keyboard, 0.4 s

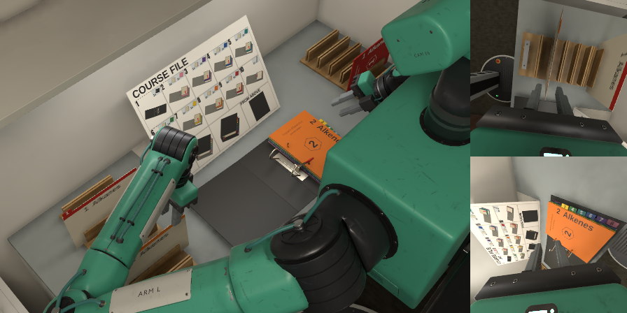R 276 1074 985, -69 69 19, 63 71 -31, 28. L -144 1041 635, -13 98 -12, -70 0 71, 30. Base. Camera 2086, 0 79 61, 100 0 0

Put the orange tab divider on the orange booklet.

R> r1 s1 L> a7 f42 s7 e1 x13
